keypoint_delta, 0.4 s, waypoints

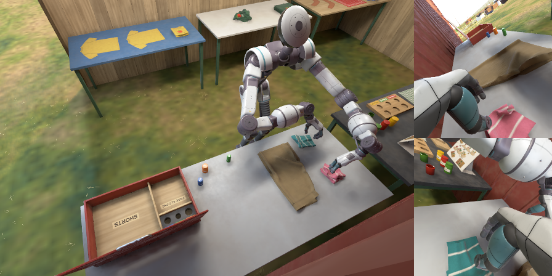R 794 1260 1039, 0 100 1, 84 1 -55, 46, tips 21 24 153, 29 91 154, 6 91 154. L 865 1248 735, 0 100 0, 92 0 39, 45, tips 21 -25 153, 30 -91 154, 6 -90 154. Base. Camera 1369, 0 78 62, 100 0 0

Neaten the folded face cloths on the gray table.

R529539510521500524479500473t500499500i500501500m500501500 L500500500504500501495500498t500501500i500500500m500500500 B500500500
